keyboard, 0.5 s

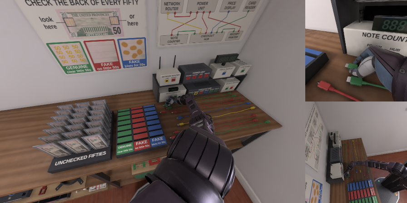R 112 612 575, -63 77 -13, -20 1 98, 7, tips 13 25 104, 13 53 105, 5 37 62, -8 34 56, -18 33 50. Base. Head -52 45. Camera 623, 0 71 71, 100 0 0

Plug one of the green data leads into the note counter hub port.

> d1 r20 w1 e3 j1 x7 thumb 1 16 -6 index 3 -15 -7 middle 0 1 -3 ring 0 0 -2 little -1 0 -2
